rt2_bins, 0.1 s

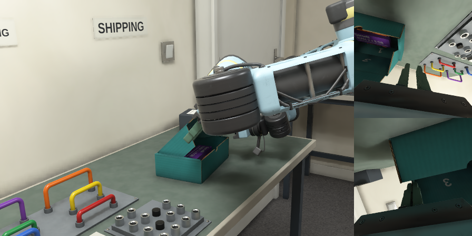R 519 -107 900, 98 -4 -21, 4 100 2, 2. L 494 170 964, 64 -1 -76, 3 100 1, 18. Base. Camera 104 1018 1265, 44 -86 -26, -90 -44 -4

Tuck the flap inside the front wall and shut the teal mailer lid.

0 128 128 128 128 128 128 254 133 128 143 135 145 106 120 128 128 128
